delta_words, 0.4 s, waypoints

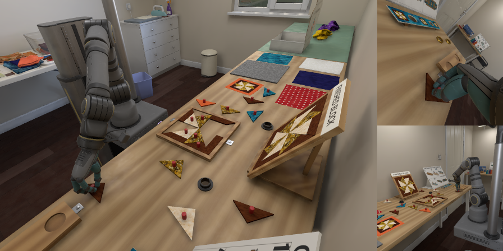R -281 441 319, 0 100 0, -45 0 -89, 4, tips 13 30 104, 18 44 105, 3 50 105. Base. Camera 462, -3 60 80, 100 5 0

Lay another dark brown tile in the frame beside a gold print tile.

R right 20 up 37 away 11 ccw 5 close 4t500503499i500499500m500496499
